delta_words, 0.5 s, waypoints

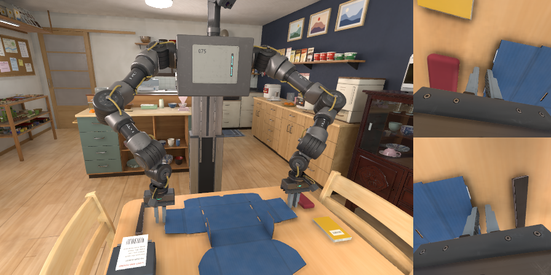R -167 558 672, -1 100 0, -98 -1 -20, 14. L 389 557 779, 1 100 0, -98 1 -19, 14. Base. Camera 1290, 1 31 95, 100 -2 0

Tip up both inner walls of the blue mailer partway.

R right 33 up 44 away 5 tipright 1 open 2 L left 33 up 44 near 6 tipleft 1 open 2 B500500500
